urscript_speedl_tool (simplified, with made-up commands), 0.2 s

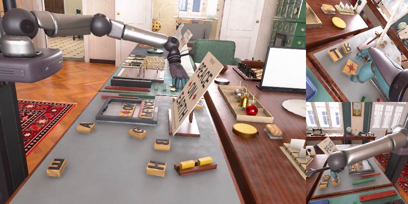R 151 378 1125, 0 100 0, 33 0 -94, 59, tips 15 10 125, 24 84 126, 6 84 126, -10 40 66, -22 39 60. Base. Camera 434, 2 36 93, 100 -5 0

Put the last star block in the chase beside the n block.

speedl(in_tool([0.000, 0.000, 0.000, 0.00, 0.00, 0.00]), a=5)
rq_move(98)
set_thumb([0.000, 0.000, 0.000])
set_index([0.000, 0.000, 0.000])
set_middle([0.000, 0.000, 0.000])
set_ring([0.000, 0.000, 0.000])
set_little([0.000, 0.000, 0.000])
set_base([0.000, 0.000, 0.00])
